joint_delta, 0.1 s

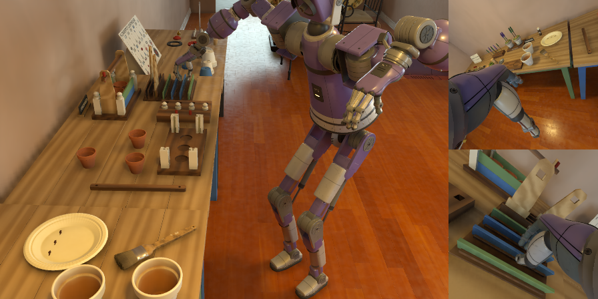R joints 82 112 -102 83 124 -13 -15, 241 -703 870, 0 0 -100, 82 -57 0, 19, tips 15 30 124, 21 64 125, 4 64 125, -12 64 122. L joints 91 113 -35 116 106 -77 12, 342 442 1192, 0 0 -100, -100 0 0, 96, tips 15 12 123, 21 -106 124, 4 -106 125, -13 -107 122. Torso joints 433. Base. Camera 1138 1028 1663, -47 -71 -53, -84 54 1

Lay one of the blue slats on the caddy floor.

R497498500500499503502501t500500500i500500499m500500500r500500500 B500500500
